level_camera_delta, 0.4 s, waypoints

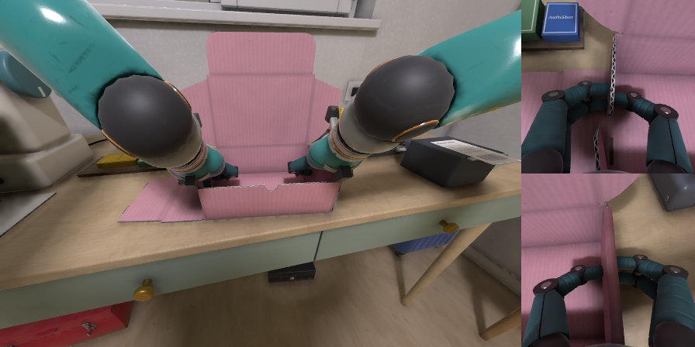R 116 201 330, -5 74 67, 100 2 6, 12, tips 0 -14 128, 12 15 129, -12 16 129. L -107 210 325, -3 72 69, 100 -2 6, 0, tips 0 9 128, 12 -5 131, -12 -6 131. Base. Head 0 31. Camera 989, 0 52 85, 100 0 0

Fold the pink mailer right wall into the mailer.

R498505505501499496488t500511493i500488494m500488494 L499503500500500500501t500485490i500515489m500513492 B500500500
